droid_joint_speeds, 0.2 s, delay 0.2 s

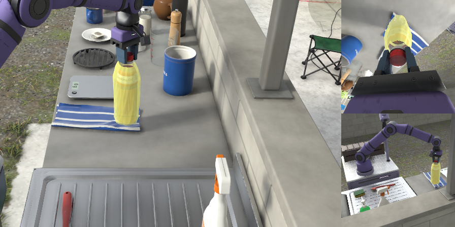R joints -50 45 3 66 -3 69 100, 706 527 258, 1 0 -100, -74 -68 0, 33. Camera 683 -922 977, 10 84 -54, 99 -8 7

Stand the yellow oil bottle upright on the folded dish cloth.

[-0.25, -0.04, 0.02, 0.09, 0.03, -0.05, 0.26, 0.75]
